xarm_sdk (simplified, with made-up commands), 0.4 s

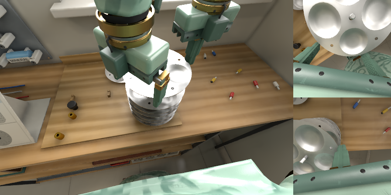R 416 -169 228, 1 -1 -100, 18 -98 1, 0. L 349 -17 227, 3 -2 -100, -76 -65 -1, 110. Base. Camera 179 -12 438, 54 -9 -84, -17 -99 0
right.set_servo_cartesian([416.4, -168.8, 228.4, 179.3, -0.3, 10.3])
right.set_gripper_position(0)
left.set_servo_cartesian([349.4, -16.9, 226.7, -179.2, -2.0, -49.2])
left.set_gripper_position(850)
base.move(0.0, 0.0, 0.0)

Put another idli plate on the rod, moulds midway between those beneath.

right.set_servo_cartesian([418.1, -165.2, 194.7, 180.4, -0.1, 12.6])
right.set_gripper_position(1)
left.set_servo_cartesian([348.9, -22.7, 193.9, -179.7, -3.0, -48.4])
left.set_gripper_position(840)
